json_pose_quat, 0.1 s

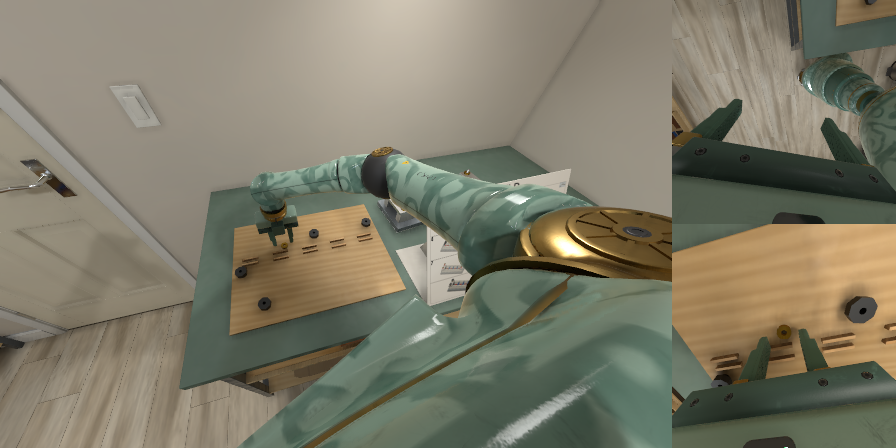R 543 -172 903, 0 1 -100, -37 -93 -1, 40. L 345 290 1196, 0 0 -100, -70 -72 0, 110. Base. Head -37 49. Camera 100 -47 1466, 53 -40 -75, -60 -80 0
{"right": {"position": [0.543, -0.172, 0.903], "rotation": [0.003, -0.983, 0.186, -0.001], "gripper": 0.040}, "left": {"position": [0.345, 0.290, 1.196], "rotation": [0.002, 0.926, -0.377, 0.000], "gripper": 0.110}, "base": [0.000, 0.000, 0.000], "head": [-0.648, 0.849]}

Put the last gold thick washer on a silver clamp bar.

{"right": {"position": [0.543, -0.174, 0.903], "rotation": [0.003, -0.982, 0.187, -0.003]}, "left": {"position": [0.344, 0.290, 1.196]}, "head": [-0.647, 0.849]}
